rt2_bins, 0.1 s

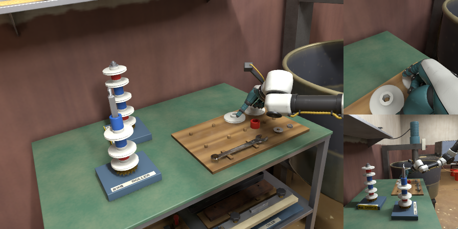R 481 -566 64, 61 -1 -79, -1 -100 0, 65, tips 15 -7 124, 15 101 125, 7 44 74, -10 41 66, -21 40 59. Base. Camera 244 372 544, 44 -77 -46, -89 -45 -10

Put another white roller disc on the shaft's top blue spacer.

0 133 128 121 128 128 128 84 128 128 128 128 128 128 128 128 128 128 128 128 128 128 128 128 128 128
